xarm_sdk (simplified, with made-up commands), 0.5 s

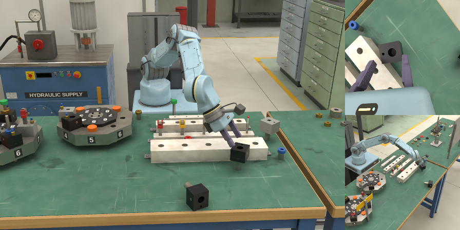R 765 231 106, 28 51 -81, 89 -46 1, 61. Base. Camera 1801 0 655, -92 4 -40, 5 100 0
arm.set_servo_cartesian([765.2, 230.6, 105.9, 179.3, -35.7, 63.0])
arm.set_gripper_position(721)
base.move(0.0, 0.0, 0.0)

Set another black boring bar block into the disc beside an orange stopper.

arm.set_servo_cartesian([772.6, 243.1, 86.2, 179.5, -35.1, 62.9])
base.move(0.0, 0.1, 0.0)
